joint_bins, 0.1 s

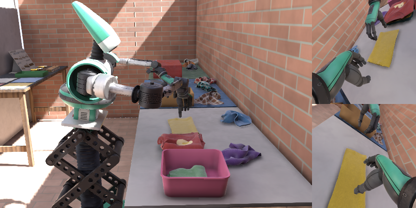R joints 90 27 -88 95 89 -49 -10, 486 84 104, 2 5 -100, 24 97 6, 90, tips 15 -6 125, 21 99 126, 4 99 126, -13 100 122, -27 98 106. L joints 89 99 -85 122 108 -43 -27, 439 317 138, 10 -10 -99, -75 65 -14, 40, tips 15 -19 124, 21 -75 125, 4 -74 125, -13 -74 122, -28 -77 109. Torso joints 223. Base. Camera 348 -1544 600, 0 96 -27, 100 0 -2

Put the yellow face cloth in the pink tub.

125 124 130 119 135 125 113 238 128 128 128 128 128 128 128 128 128 128 128 128 128 128 128 128 129 127 127 133 128 122 107 128 128 128 128 128 128 128 128 128 128 128 128 128 128 128 128 128 128 128
